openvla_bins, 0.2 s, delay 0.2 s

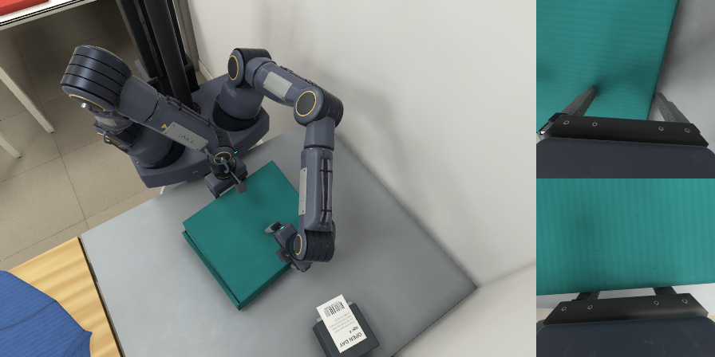R -110 47 1015, 5 56 82, -77 55 -33, 79. L 39 189 933, -27 20 94, 59 81 -1, 110. Base. Camera 985, 0 -51 -86

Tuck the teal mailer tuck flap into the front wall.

128 129 128 129 127 129 183 127 128 129 125 129 129 255 128 128 128
